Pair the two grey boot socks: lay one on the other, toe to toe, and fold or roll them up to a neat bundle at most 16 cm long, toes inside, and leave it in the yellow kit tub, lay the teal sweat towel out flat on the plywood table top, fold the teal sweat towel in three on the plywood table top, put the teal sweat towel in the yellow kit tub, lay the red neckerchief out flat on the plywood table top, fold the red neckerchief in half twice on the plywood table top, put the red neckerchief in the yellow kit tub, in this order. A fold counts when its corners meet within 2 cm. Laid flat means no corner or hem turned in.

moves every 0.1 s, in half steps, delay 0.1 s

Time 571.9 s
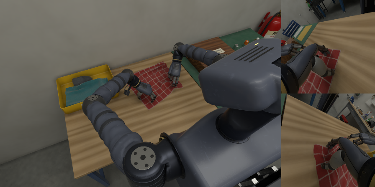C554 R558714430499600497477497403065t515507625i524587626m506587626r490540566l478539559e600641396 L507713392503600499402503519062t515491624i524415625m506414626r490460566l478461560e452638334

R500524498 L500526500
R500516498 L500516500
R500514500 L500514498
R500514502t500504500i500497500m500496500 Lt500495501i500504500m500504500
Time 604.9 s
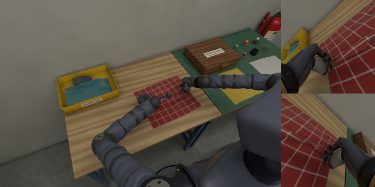C554 R571716414499600503459497591000t516529622i522542622m506542622r490541557l478541551e654641365 L507716385499600503541503409000t515474623i522458623m505459622r490459557l478459551e461658303

R499498506t499497502i503524503m502525503l501498507 Lr500498499
R499494506t499497502i501517502m500518502
R497490503t500497501i499514500m499510501r500500502l500500503
R497488503t500499500m499504500r500500502
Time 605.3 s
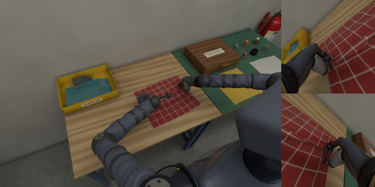C554 R571715415499600503459496591025t515525625i524565626m507567626r490540563l479539558e654641365 L507716385499600503541503409000t515473623i522458623m505459622r490457556l478458551e461658303

R497488503i499504500r500500502
R499488504r500500502
R500490502i500499500
R500492502
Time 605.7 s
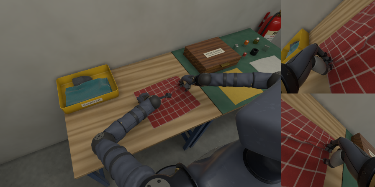C554 R571712415498600503459496591028t515525624i524569625m506568625r490540566l479539559e654639365 L507716385499600503541503409000t515473623i522458623m505459622r490457556l478458551e461658303

hold
hold
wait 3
R499504504
R499504506
